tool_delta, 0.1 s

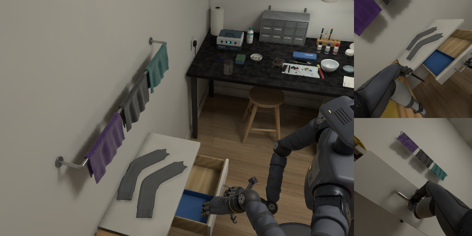R 167 1412 912, -83 47 30, -45 -88 13, 0, tips 16 42 123, 20 52 124, 6 50 124, -12 55 122, -28 54 110. L 106 1131 660, 0 100 0, 88 0 -48, 96, tips 15 12 123, 21 -106 124, 4 -106 125, -13 -107 122, -28 -104 102. Base. Camera 1458, -4 68 74, 100 6 0

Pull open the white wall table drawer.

R501497489500501501501t505537477i500480490m499490494r500494497l500497499 L501501499500500500500
